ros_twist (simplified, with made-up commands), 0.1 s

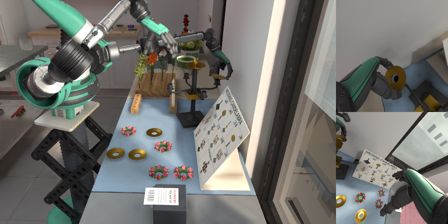R 452 -41 469, -1 0 -100, 100 0 -1, 96, tips 15 -12 123, 21 106 124, 4 106 125, -13 107 122, -28 104 102. L 673 362 256, -17 -10 -98, -96 -22 19, 77, tips 15 -2 124, 24 -94 126, 6 -94 125, -10 -43 56, -22 -42 51. Base. Camera 718 -1024 743, -20 86 -46, 97 23 1

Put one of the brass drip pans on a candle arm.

right_twist: {linear: {x: 0.000, y: 0.000, z: 0.000}, angular: {x: 0.00, y: 0.00, z: 0.00}}
right_gripper: {position: 0.096}
right_thumb: {thumb_x: 0.000, thumb_y: 0.000, thumb_z: 0.000}
right_index: {index_x: 0.000, index_y: 0.000, index_z: 0.000}
right_middle: {middle_x: 0.000, middle_y: 0.000, middle_z: 0.000}
right_ring: {ring_x: 0.000, ring_y: 0.000, ring_z: 0.000}
right_little: {little_x: 0.000, little_y: 0.000, little_z: 0.000}
left_twist: {linear: {x: -0.008, y: -0.005, z: -0.026}, angular: {x: 0.00, y: 0.00, z: 0.00}}
left_gripper: {position: 0.062}
left_thumb: {thumb_x: 0.000, thumb_y: 0.000, thumb_z: 0.000}
left_index: {index_x: 0.000, index_y: 0.000, index_z: 0.000}
left_middle: {middle_x: 0.000, middle_y: 0.000, middle_z: 0.000}
left_ring: {ring_x: 0.000, ring_y: 0.000, ring_z: 0.000}
left_little: {little_x: 0.000, little_y: 0.000, little_z: 0.000}
cmd_vel: {linear: {x: 0.000, y: 0.000}, angular: {z: 0.00}}
